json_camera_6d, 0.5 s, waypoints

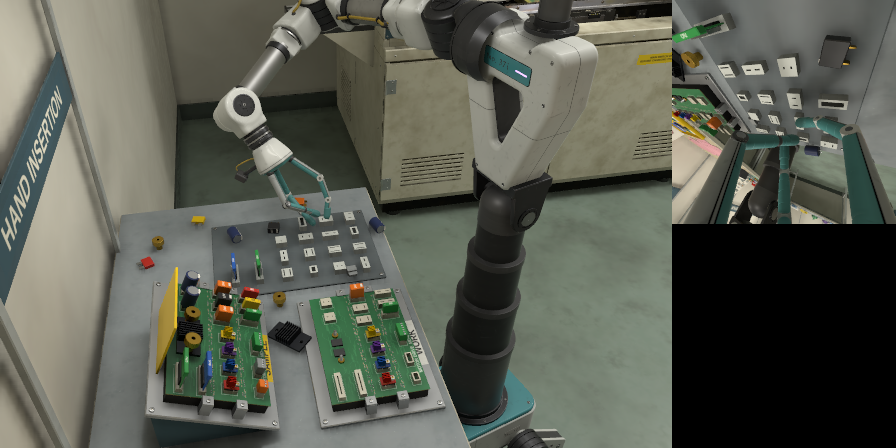R -46 -7 1367, 55 81 21, 46 -50 73, 35, tips 0 19 187, 22 14 200, -22 14 200. Base. Camera 892, -1 -79 -61
{"arm": {"position": [-0.046, -0.007, 1.367], "rotation": [-0.697, 0.304, 0.649, 0.463, -0.501, 0.732], "gripper": 0.035, "thumb": [0.000, 0.019, 0.187], "index": [0.022, 0.014, 0.200], "middle": [-0.022, 0.014, 0.200]}, "base": [0.000, 0.000, 0.000]}

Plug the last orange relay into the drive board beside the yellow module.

{"arm": {"position": [-0.067, -0.035, 1.408], "rotation": [-0.758, 0.636, 0.143, -0.070, -0.297, 0.952], "gripper": 0.035, "thumb": [0.000, 0.019, 0.187], "index": [0.022, 0.014, 0.200], "middle": [-0.023, 0.014, 0.200]}, "base": [0.000, 0.000, 0.000]}
